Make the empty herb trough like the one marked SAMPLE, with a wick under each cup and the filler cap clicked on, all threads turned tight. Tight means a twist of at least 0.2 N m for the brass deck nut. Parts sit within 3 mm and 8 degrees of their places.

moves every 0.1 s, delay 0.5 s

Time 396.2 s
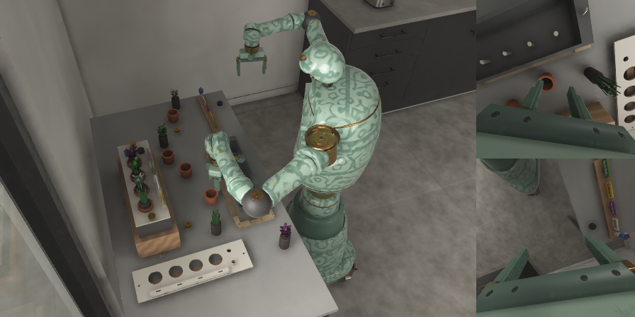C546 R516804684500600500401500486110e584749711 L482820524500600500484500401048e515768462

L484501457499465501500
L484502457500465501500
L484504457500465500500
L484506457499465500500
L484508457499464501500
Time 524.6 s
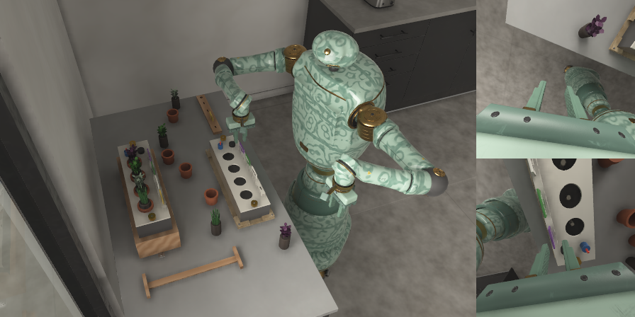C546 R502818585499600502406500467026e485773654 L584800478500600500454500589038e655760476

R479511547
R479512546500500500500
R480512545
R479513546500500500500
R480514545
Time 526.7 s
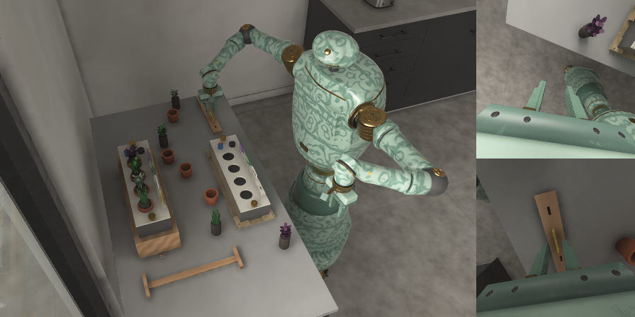C546 R468841657500600500406500466026e513767712 L584800478500600500454500589038e655761476

R500503500
hold
hold
R501500500500500500474
hold
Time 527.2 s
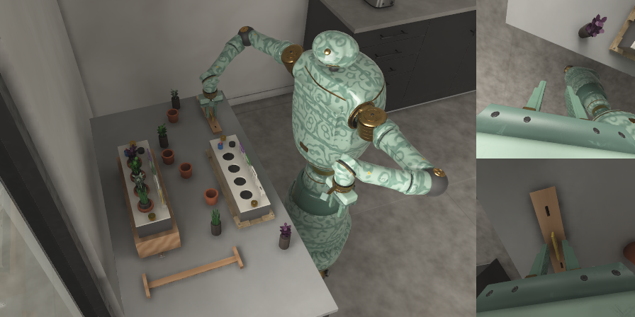C546 R468849658500600500406500466026e512769711 L584800478500600500454500589038e655761476

hold
hold
R500498500
R500490500
R500480499
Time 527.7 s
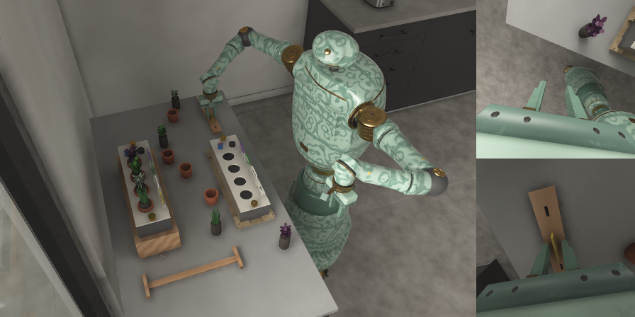C546 R468850658500600500406500466009e512770711 L584800478500600500454500589038e655761476

R502472495
R506469488
R511470475
R516472463
R519475455
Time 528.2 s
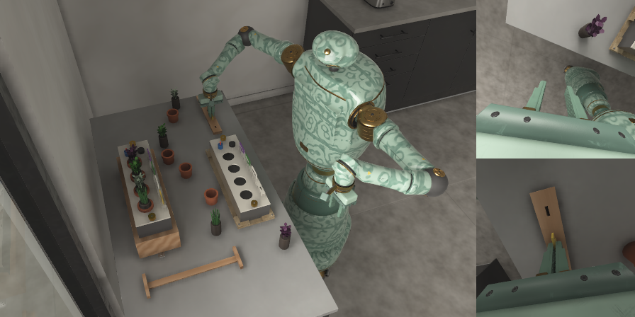C546 R468847658500600500406500466003e512769711 L584800478500600500454500589038e655761476

R520479454
R520483454e476504473
R520484452
R521485451
R521486452
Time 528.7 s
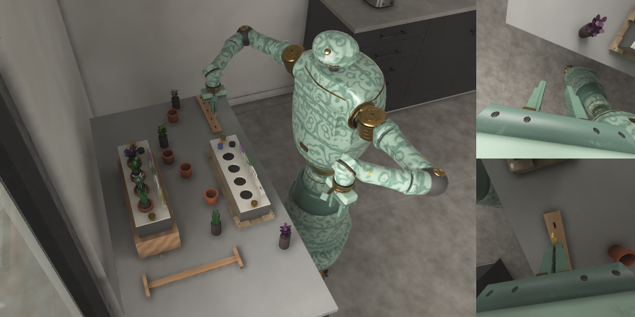C546 R474831645499600500406499466003e510768710 L584800478500600500454500589038e655761476

R521487452499501500500
R521488452
R521489451
R521490450
R521491451
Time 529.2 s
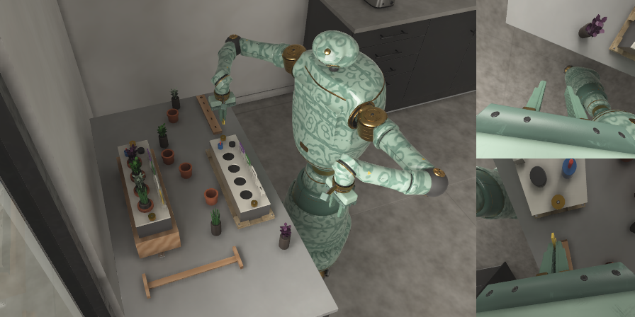C546 R485822620500600501406500466003e497771694 L584800478500600500454500589038e655761476

R522492452
R522492452
R522493451
R521494450
R521496451e510501448
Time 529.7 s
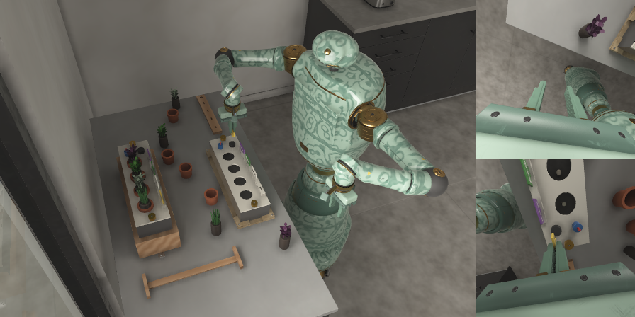C546 R496816594500600500406500467003e486772668 L584800478500600500454500589038e655761476

R521497451
R522499450
R521501450
R521505451
R520511453e527506458
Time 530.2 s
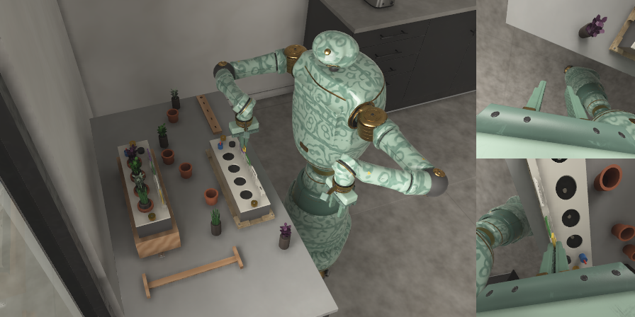C546 R508813567500600501406500467003e486770638 L584800477500600500454500589038e655761476

R518516457e528510463
R512519470
R506519485
R501513495
hold
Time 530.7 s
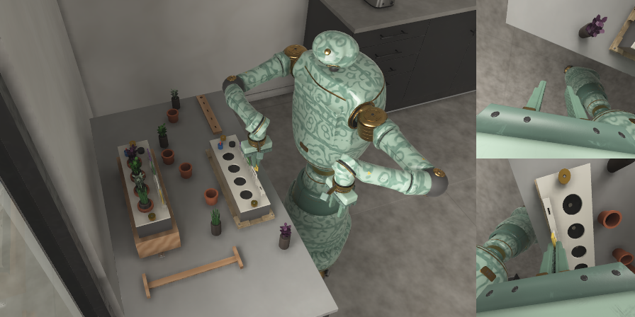C546 R520814541500600501406500467003e496769611 L584800477500600500454500589038e655761476

hold
hold
R500503500
R500507500
R501508500
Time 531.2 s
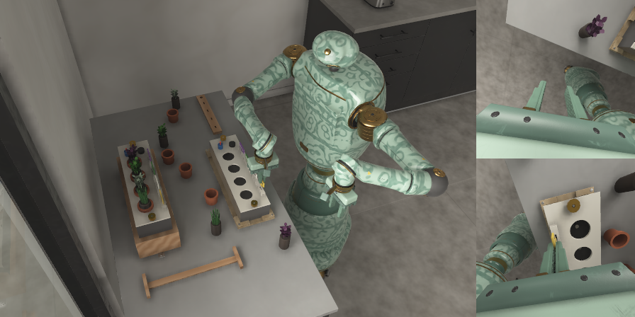C546 R525822530500600500406500467003e506773599 L584800478500600500454500589038e655761476

R501507500
R500506502
R499507503
R500506502
R500506501
hold
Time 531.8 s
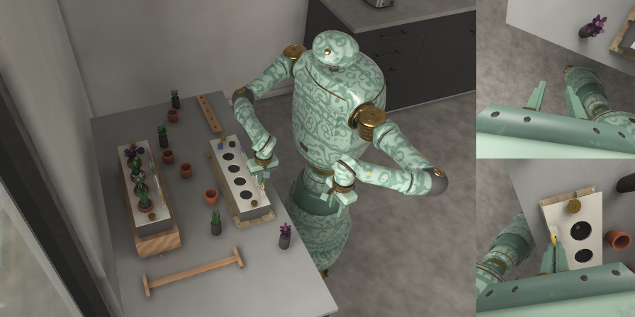C546 R525824529500600500406500467003e506775599 L584800477500600500454500589038e655760476

hold
hold
R501503501
R501507501
hold
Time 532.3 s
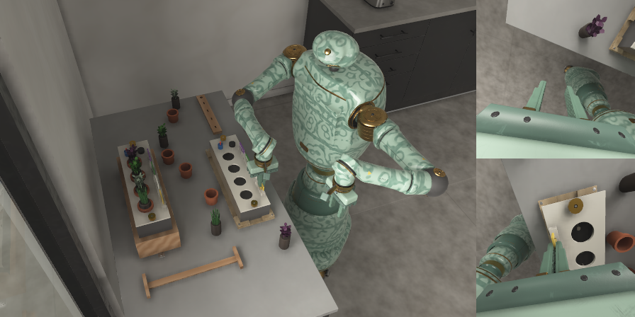C546 R525827530500600499406500466003e506777600 L584800477500600500454500589038e655760476

hold
R500503501
hold
R500503501500500500515
hold
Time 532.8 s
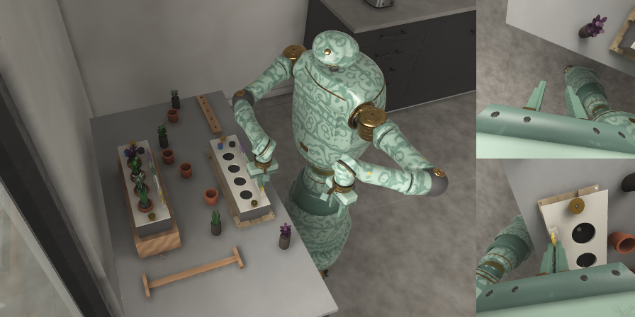C546 R525829530500600500406500467003e506778600 L584800477500600500454500589038e655760476

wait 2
R501497501
R501488500
R500478500
R500475500
R500477501
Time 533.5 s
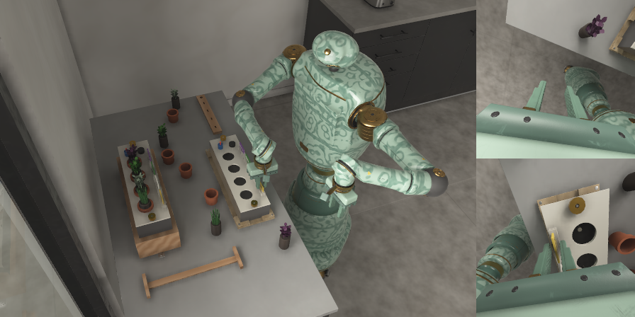C546 R525830530500600500406500467018e506778600 L584800477500600500454500589038e655761476

R500486500
hold
hold
R501500501
hold
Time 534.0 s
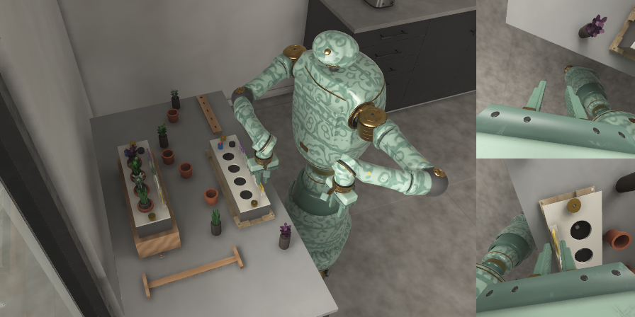C546 R525822530500600500406499467018e505773600 L584800477500600500454500589038e655760476

B500500501
B503499505
B509498512
B515498519
B519497525
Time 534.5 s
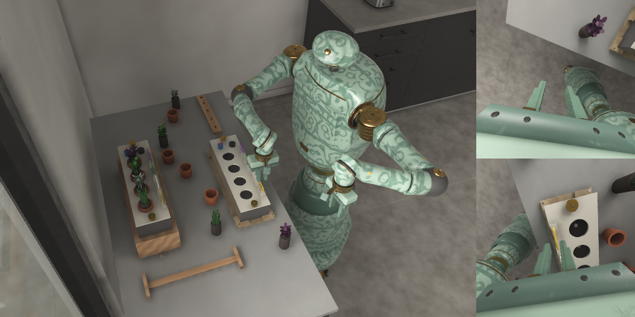C546 R525819530500600500406500467018e505771600 L584800477500600500454500589038e655760476

B522496530
B524496531
B524497531
B521497528
B517497523
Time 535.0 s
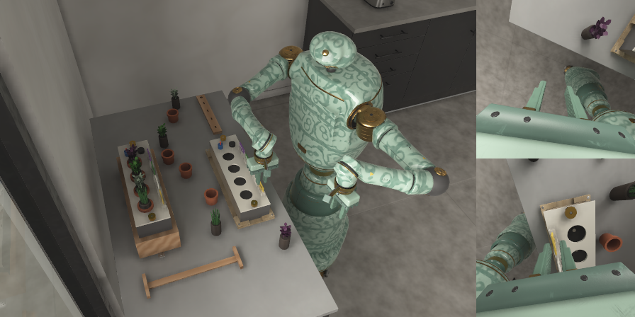C546 R524819525500600500407500463018e502771595 L585800475500600500450500587038e656760476

B512498516
B506499508
hold
hold
hold
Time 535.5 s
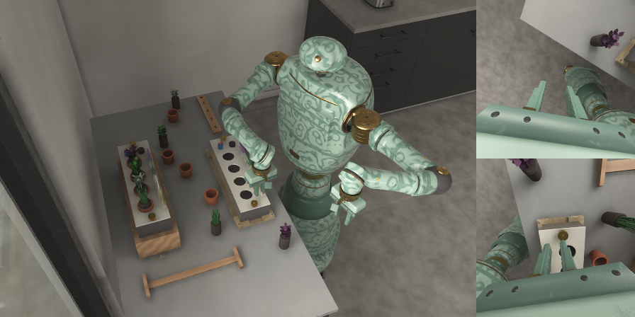C546 R522819511500600500412500453018e493771579 L589800469500600500441500581038e659760478

hold
R493494504500498500500
R485489508500495500540
R472492514500491500540
R462501519500488500540
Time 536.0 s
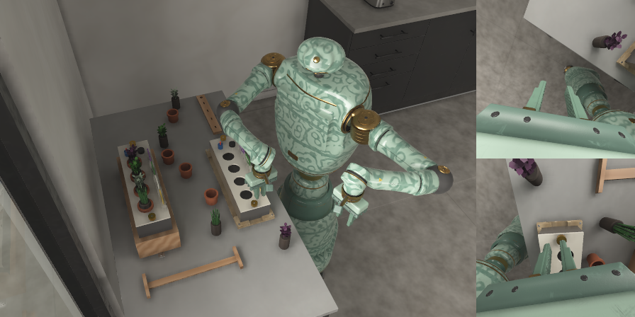C546 R522819509500600500413500451018e491771575 L590800468500600500439500580038e660760479

R456508522500487500523
R456512522501487499500
R457516522501487500500e479507528
R459518521501487500500e482509528
R459520521501487500500e484509527
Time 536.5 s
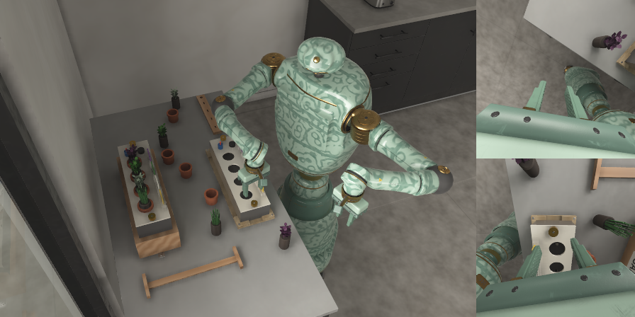C546 R513816513500600499418499442069e486769579 L590800468500600500439500580038e660760479

R460522520500488500500
R463526519500489500500
R467527517500490500500
R477524512500493500500
R488519507
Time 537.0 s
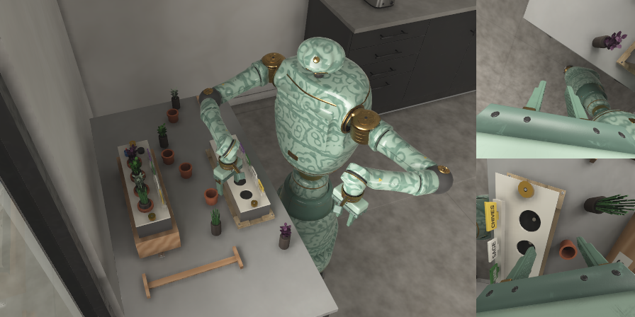C546 R490825525500600500435500424080e473771594 L590800468500600500439500580038e660761479

R495510503500499501500
R499504501
hold
hold
hold
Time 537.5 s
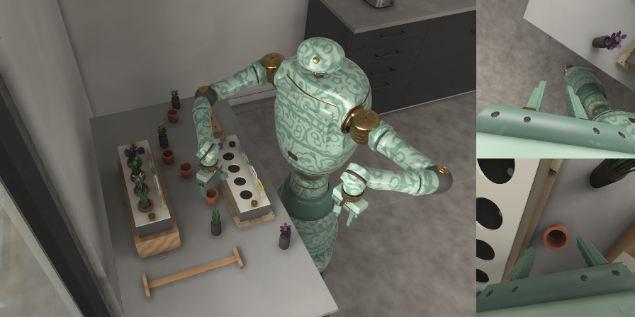C546 R473838533501600500449500414080e468777605 L590800468500600500439500580038e660761479

hold
hold
R501498500
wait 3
R503509499
R505517497
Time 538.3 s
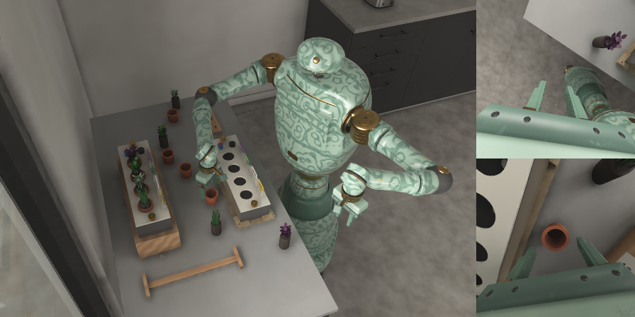C546 R473840533500600500449500414080e468778606 L590800468500600500439500580038e660761479

R504517497
R502512499
R500506501500500500500
hold
hold
R500499500500500500460
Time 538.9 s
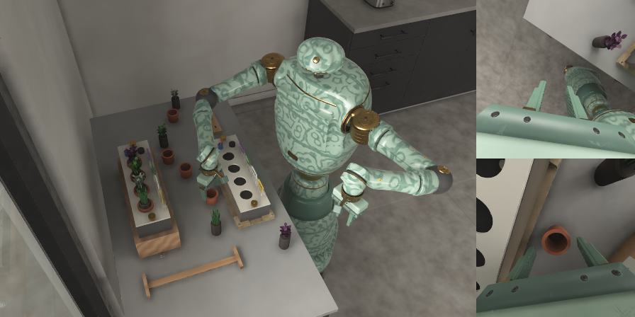C546 R474843532500600500449500414080e469780605 L590800468500600500439500580038e660761479

R500499500500500500460
R501499500500500500460
R501500500500500500490
R500498500500500500490
R500489500500500500490
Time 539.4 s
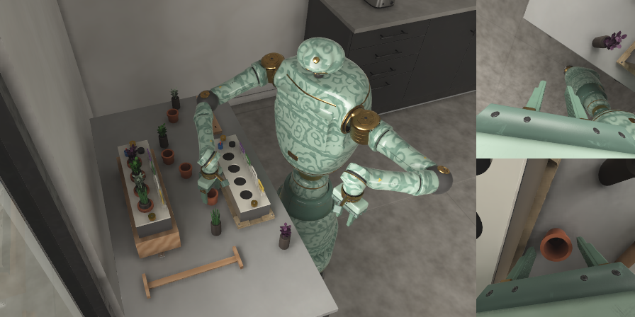C546 R474846532500600500449500414080e469782604 L590800468500600500439500580038e660761479

R501478500
R504465499500502500500
R509457499500505500500
R516456497500509500500e499481496
R523460495500513500500
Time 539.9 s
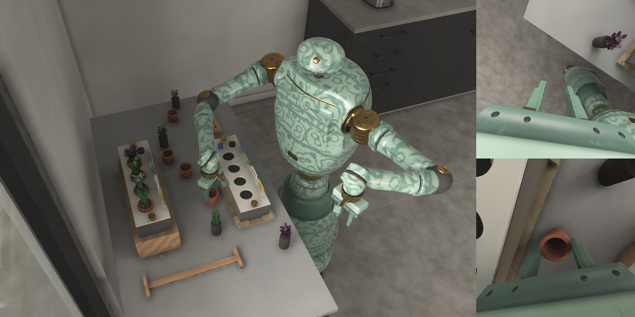C546 R474846532500600500449501414055e469781604 L590800468500600500439500580038e660761479

R528468493500516500500
R531475493500517500500
R531482494500517500500
R531486494500517500500
R530492493500517499500
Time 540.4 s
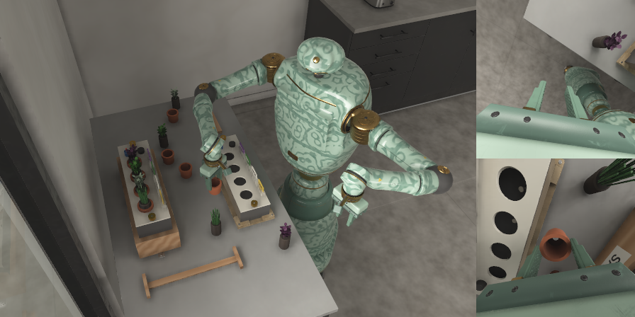C546 R479826531500600500441500419055e468772604 L590800468500600500439500580038e660761479

R530496493500516499500
R530501494500516500500
R529506494500516500500
R521512496500511500500
R513514498500507500500
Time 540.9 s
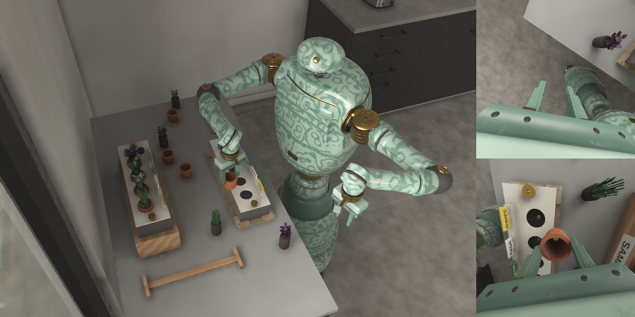C546 R495815527500600500419500442055e471768597 L590800468500600500439500580038e660761479

R506509499
hold
hold
hold
R500509502e501510502
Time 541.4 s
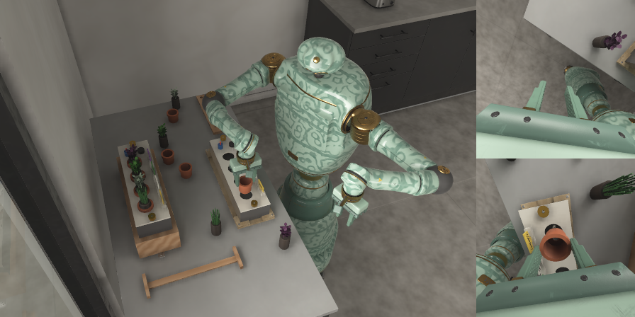C546 R509818524500600500406500465055e476771589 L590800468500600500439500580038e660761479

R499518503
R500522502
R500521501
R500519500e500505502
R500518501e500504501
R500514501
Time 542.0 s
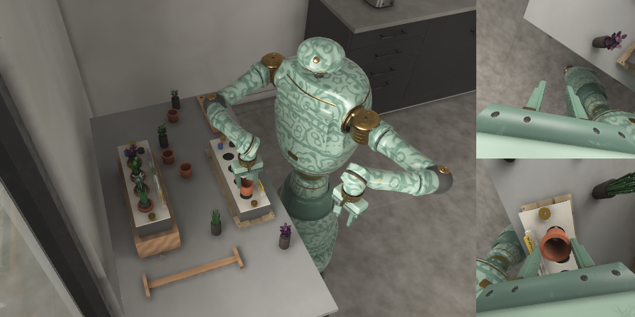C546 R510821524500600500406500466055e477775589 L590800468500600500439500580038e660760479

R500510501
R500505500
hold
hold
R500501501500501501513
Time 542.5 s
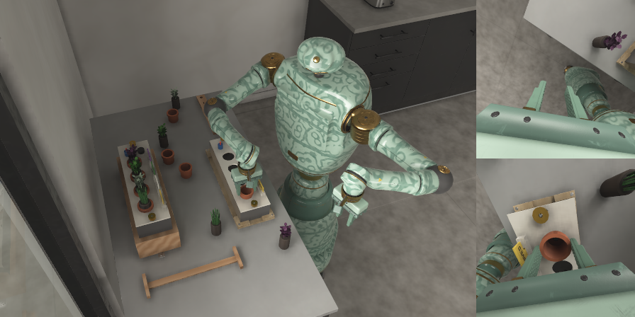C546 R510833525500600500406500466055e478780590 L590800468500600500439500580038e660760479

hold
hold
R501499500
R501493500
R500481500
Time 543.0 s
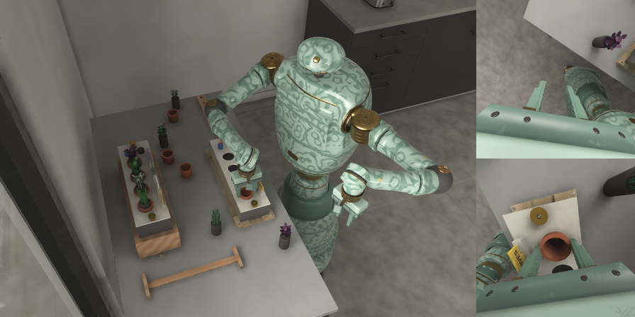C546 R510835525501600500406501466060e478782590 L590800468500600500439500580038e660760479

R499469500
R499461501
R491464507
R477476517
R465490525500500499512
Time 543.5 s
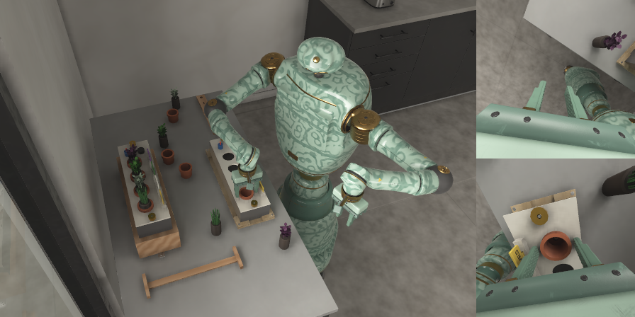C546 R510834525500600500406500467068e478781590 L590800468500600500439500580038e660760479

R458499530e479501537
R456504531e481504540
R456507531
R456509531
R457511531
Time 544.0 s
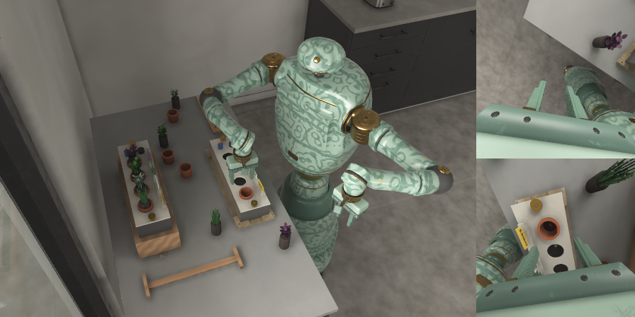C546 R503818529500600500406500467069e473770593 L590800468500600500439500580038e660760479

R457513531
R456514531
R457515530
R457516530
R459519529
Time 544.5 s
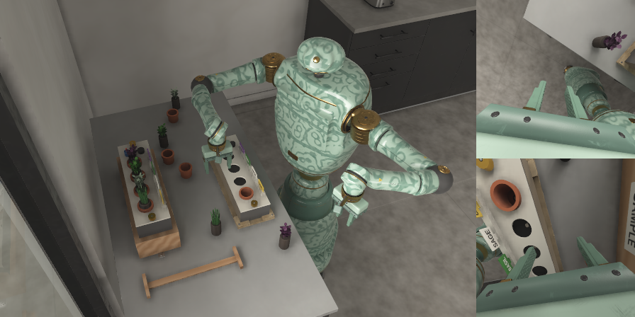C546 R479821546501600500406500467080e464771615 L590800468500600500439500580038e660760479

R460522529
R467523524
R479521516
R490515508
R496506503
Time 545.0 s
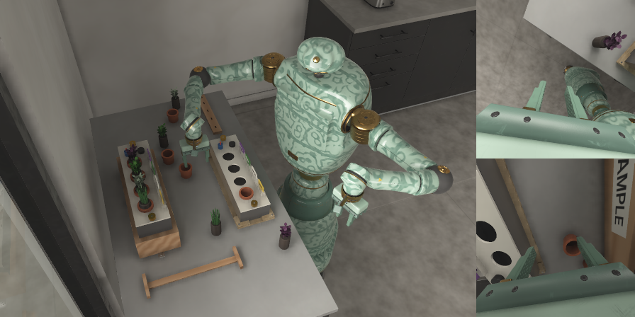C546 R456829561501600500406501467080e461772633 L590800468500600500439500580038e660760479

R499500500
hold
hold
R503508497e501508496
R505516494e502513493
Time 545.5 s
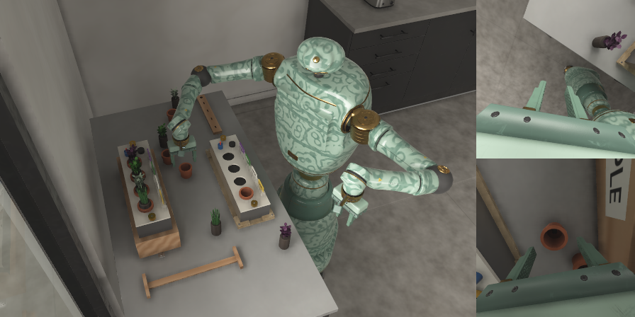C546 R443840570501600500406501467080e461776640 L590800468500600500439500580038e660760479

R504517496
R502512498
R501506500
hold
hold
R501499500500499500460
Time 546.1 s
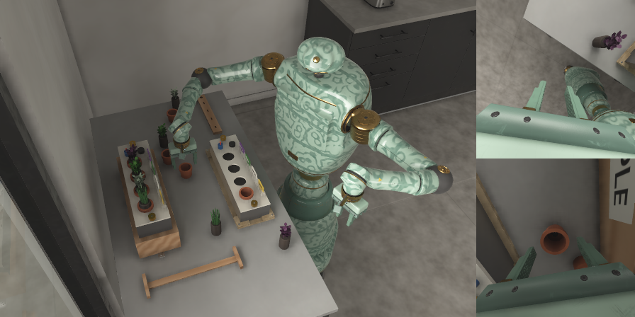C546 R444843569500600500406500467080e462779639 L590800468500600500439500580038e660761479

R501499501500499500460
R500499501500500500460
R500500500500500500490
R500498500500500500490
R501488500500500500490
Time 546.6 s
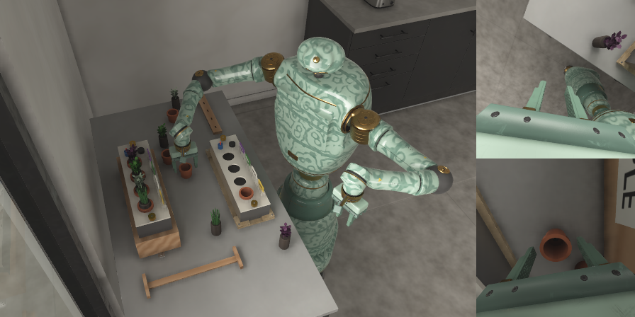C546 R445846568500600500406500467080e462780638 L590800468500600500439500580038e660760479

R503477499
R513468494
R525464488
R535466484
R541472482
R544477480
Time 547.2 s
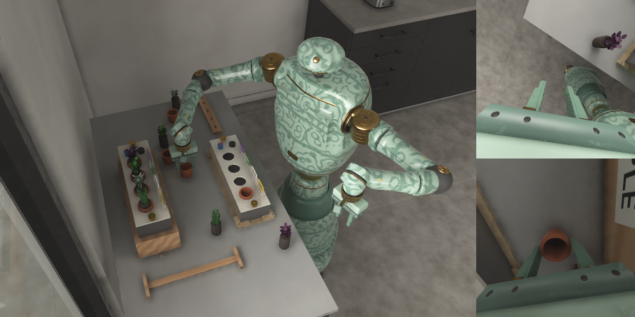C546 R445844568500600500406500466056e462779639 L590800468500600500439500580038e660761479

R546479479
R547482479
R546484479
R547487479500500500500
R548489479e508502465
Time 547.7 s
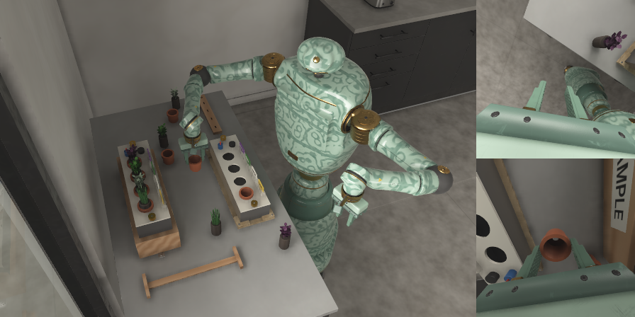C546 R459828562500600500406500466056e461772635 L590800468500600500439500580038e660761479

R547493479
R544499480
R533506486
R520510492
R509507497
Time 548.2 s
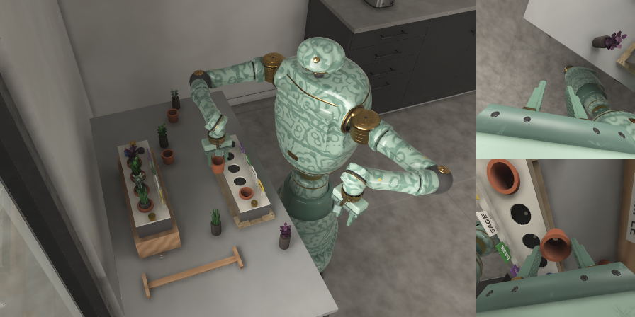C546 R484819551500600500406500466056e462769620 L590800468500600500439500580038e660761479

hold
R500500500
hold
hold
hold
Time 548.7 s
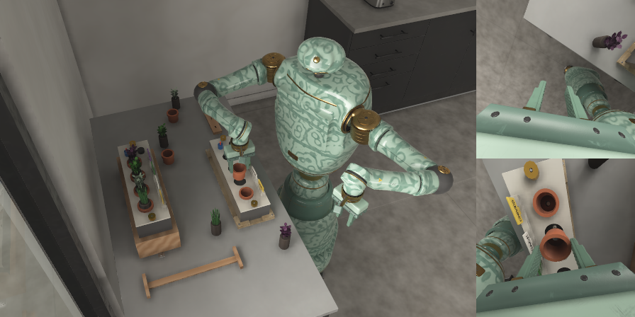C546 R503819542500600501406500466056e467772605 L590800468500600500439500580038e660760479

hold
R500500501
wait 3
R500509501
R499518501
R499521501
R500520501
R501519501
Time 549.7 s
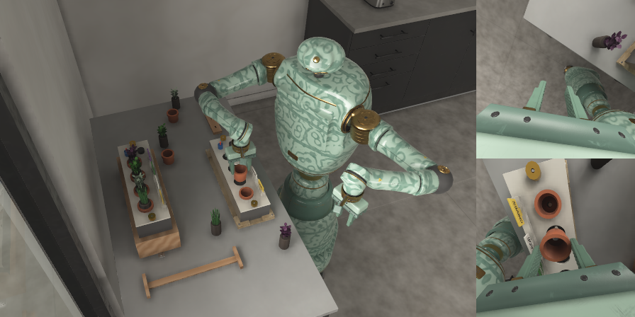C546 R504820542500600500406500466056e467773605 L590800468500600500439500580038e660760479

R500518501
R500515501
R500510501
hold
R501502501
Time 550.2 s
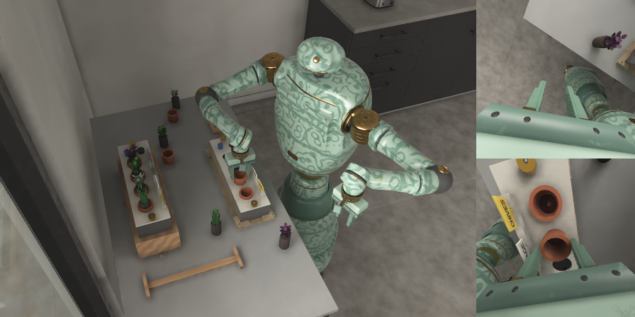C546 R503830542500600500406500466056e468778606 L590800468500600500439500580038e660760479

hold
hold
R500502501500500500512
hold
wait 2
R501493500
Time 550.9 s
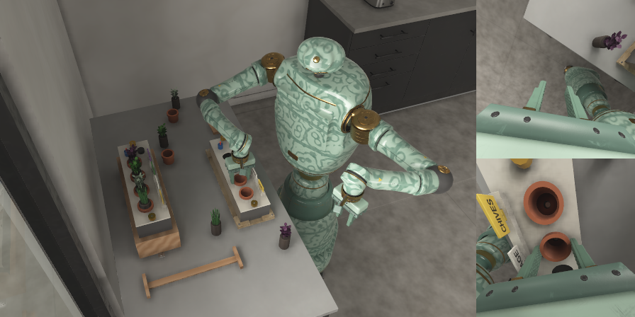C546 R503835542500600500406500466056e469782606 L590800468500600500439500580038e660760479

R501482500
R500470500e497485498
R499460501e496479498
R491462506500496500500e493476506
R477472514500491500500e489477520
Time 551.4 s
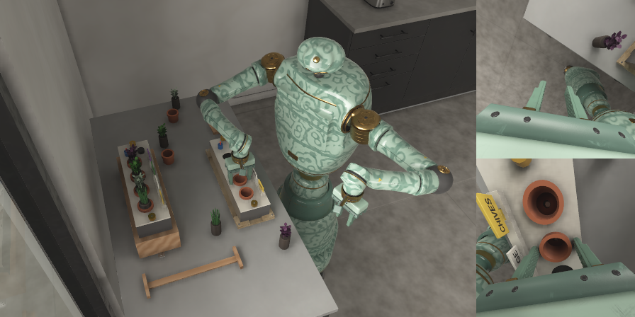C546 R503836542500600500406500466068e469782607 L590800468500600500439500580038e660760479

R464481522501487500512e487482532
R457488526501484500500
R455493527500482500500
R455496528500482500500
R454497529501482500500
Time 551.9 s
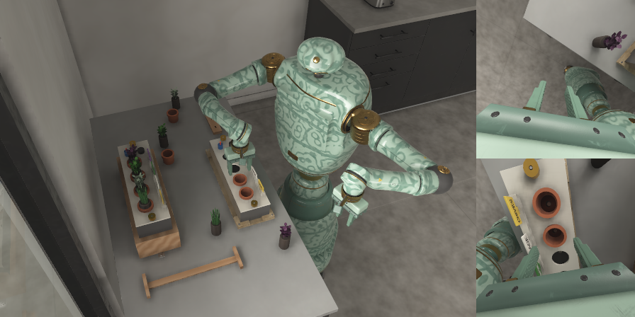C546 R502820543500600500407500464068e467773607 L590800468500600500439500580038e660761479

R455498528501482500500
R454499528501482500500
R454500527500482500500
R454501528500482500500
R455503528500482501500
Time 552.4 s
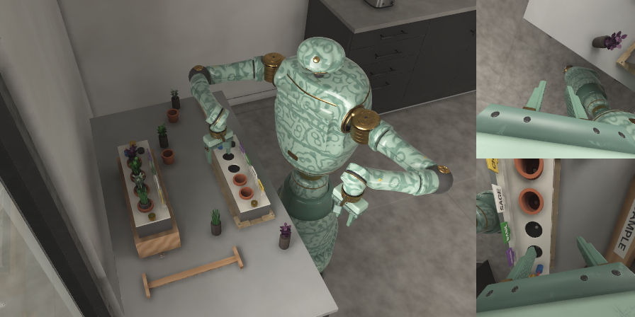C546 R480814556500600499421500438080e461765627 L590800468500600500439500580038e660760479

R455504528500482501500
R454505528501482500500
R455507527501483500500
R456510527500483501500
R462515524500484501500
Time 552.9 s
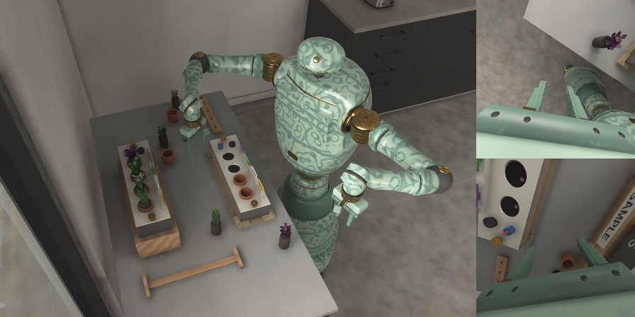C546 R455814571501600500446500416080e460760644 L590800468500600500439500580038e660760479

R471523518500488501500
R482531511500493501500
R492538504501497501500
R499538501
R501531499
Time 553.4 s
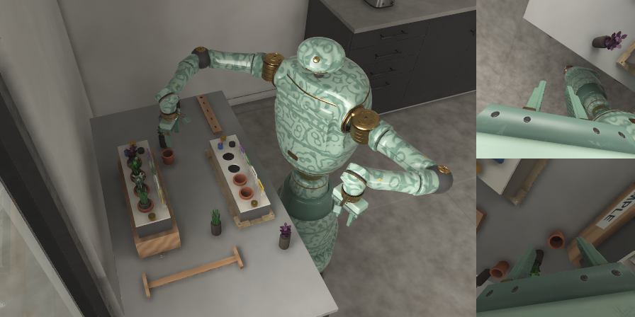C546 R430818586500600500477500403080e462760651 L590800468500600500439500580038e660760479

R501519499
R501508500
hold
hold
hold
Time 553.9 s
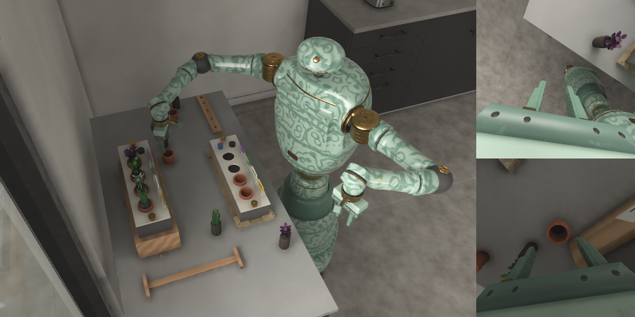C546 R421834591500600501489501401080e461766650 L590800468500600500439500580038e660760479

R502508496
R504516493
R504516495
R502511498
R500506500
